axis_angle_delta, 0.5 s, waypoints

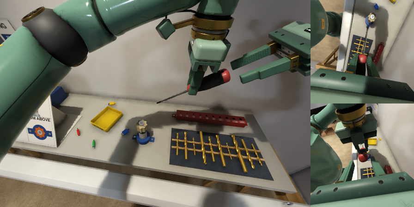R 415 -154 391, -1 83 -56, 100 2 2, 48. L 418 -58 337, 2 3 -100, 100 1 2, 26. Base. Camera 146 7 524, 72 9 -69, 12 -99 0

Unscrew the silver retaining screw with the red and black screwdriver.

right position: 0.0 0.4 0.0; rotation: -1.00 0.00 0.10 0.2
left position: 0.0 0.3 0.0; rotation: -1.00 -0.06 0.00 0.5; gripper: 0.0
base: -1.3 10.4 4.2
